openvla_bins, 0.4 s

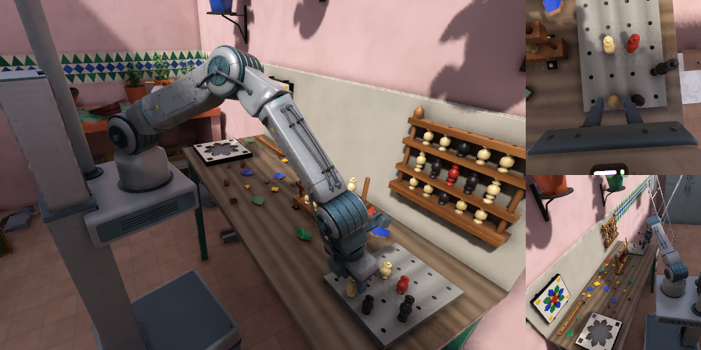R 206 238 603, 30 75 59, 46 42 -78, 35. Base. Camera 564, 1 -88 -48

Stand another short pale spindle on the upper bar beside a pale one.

128 144 137 128 128 128 82 128 128 128
